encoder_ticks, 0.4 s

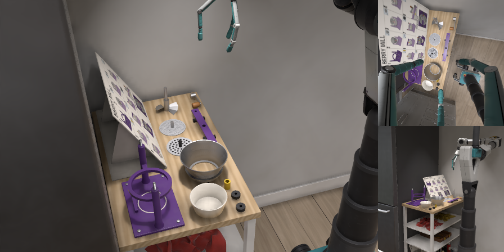R joints 29 110 -21 121 -74 77 44, 365 -407 393, 20 2 -98, -91 38 -18, 108, tips 0 -60 200, 53 30 200, -53 30 200. Torso joints 524. Base. Camera 857 849 1109, -23 -75 -62, -95 32 -4
2376,3300,1804,3419,1202,2930,2552,108,0,-60,200,53,30,200,-53,30,200,524,0,0,2048

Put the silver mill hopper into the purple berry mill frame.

2323,3180,1722,3532,948,2799,2323,74,0,-40,200,37,21,200,-36,21,200,525,0,0,2048
